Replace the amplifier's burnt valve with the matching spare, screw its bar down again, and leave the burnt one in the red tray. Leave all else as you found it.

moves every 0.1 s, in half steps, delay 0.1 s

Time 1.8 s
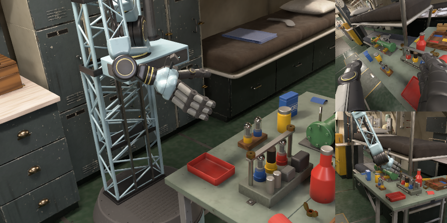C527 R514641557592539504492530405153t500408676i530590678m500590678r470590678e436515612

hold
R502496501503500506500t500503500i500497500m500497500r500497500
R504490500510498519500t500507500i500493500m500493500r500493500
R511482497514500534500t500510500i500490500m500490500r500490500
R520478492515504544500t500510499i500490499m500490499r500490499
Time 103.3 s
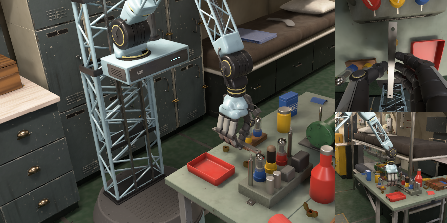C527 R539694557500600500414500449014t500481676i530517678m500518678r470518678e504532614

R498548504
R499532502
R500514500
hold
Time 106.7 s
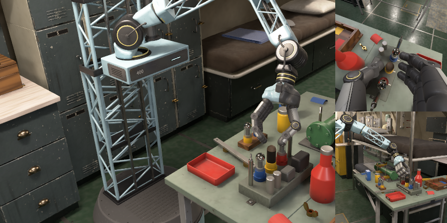C527 R562672523464574442413496549038t500468676i530529678m500530678r470530678e556568661

hold
hold
hold
hold
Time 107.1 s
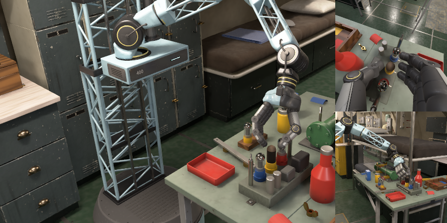C527 R562673523464573442413496548038t500468676i530529678m500530678r470530678e557570662

hold
R498518499e509520500
R496534498e518540505
R498540499e520546506
R500530500e514536503
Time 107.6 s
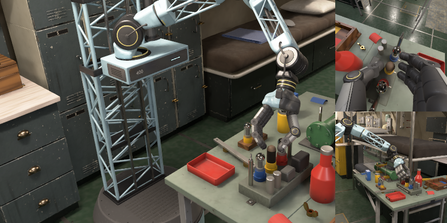C527 R561678523464573442413496548038t500468676i530529678m500530678r470530678e560576663

R500516500
hold
hold
hold
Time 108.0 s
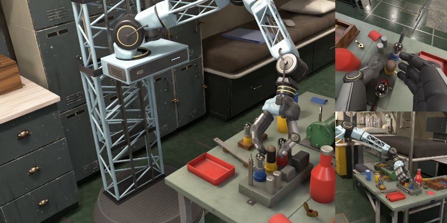C527 R561681523464573442413496548038t500468676i530529678m500530678r470530678e561578663

Rt500502500i500499500m500498500r500499500
Rt500505500i500496500m500495500r500496500
hold
Rt500505500i500496500m500495500r500496500
Rt500505500i500496500m500495500r500496500
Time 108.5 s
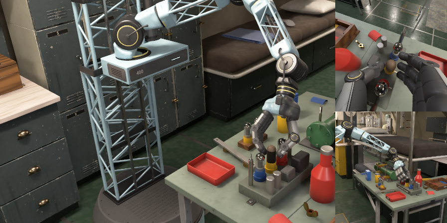C527 R561681523464573442413496548031t500472676i530527678m500526678r470527678e561578663

Rt500499500i500496500r500496500
Rt500505499i500498500r500499500
Rt500516494i500494498m500493497r500494498
Rt500526489i500489496m500488495r500489496
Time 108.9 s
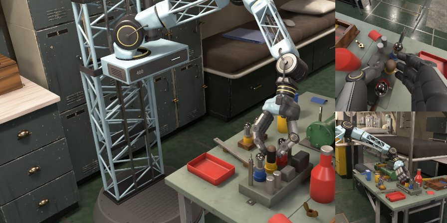C527 R562681523464573442413496548026t500474676i530522678m500523678r470523678e561578663

R498492499m500486495
R500484500t500517493m500481494e502502508
R498476499t500513495i500499500m500478493e503504511
R499476502t500510497i500501501m500483495r500498500e501496512
